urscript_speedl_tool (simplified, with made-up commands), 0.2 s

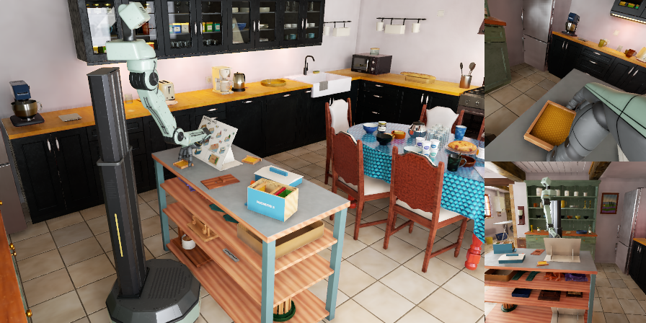R -403 988 2362, -23 95 -23, -70 1 71, 61, tips 19 1 149, 20 110 150, 8 52 80, -13 49 72. Base. Camera 1007, 0 39 92, 100 1 0

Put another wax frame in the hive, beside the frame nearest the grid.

speedl(in_tool([0.000, 0.000, 0.000, 0.00, 0.00, 0.00]), a=5)
rq_move(153)
set_thumb([0.000, 0.000, 0.000])
set_index([0.000, 0.000, 0.000])
set_middle([0.000, 0.002, -0.007])
set_ring([0.000, 0.002, -0.007])
set_base([0.000, 0.000, 0.00])
